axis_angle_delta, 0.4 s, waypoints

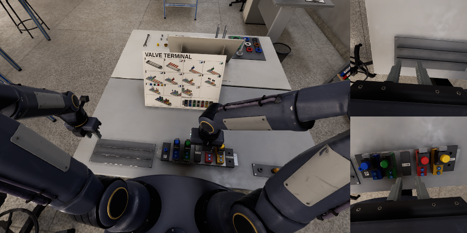R 289 -80 141, 0 0 -100, 0 -100 0, 28. L 302 384 133, -1 0 -100, -1 -100 0, 32. Base. Head 6 57. Camera 42 8 737, 55 5 -84, 10 -100 0

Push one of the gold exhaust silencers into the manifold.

right position: -1.4 -14.4 -1.6; rotation: -0.96 0.23 -0.14 0.4
left position: 0.0 0.0 0.0; rotation: 0.95 -0.28 -0.12 0.1
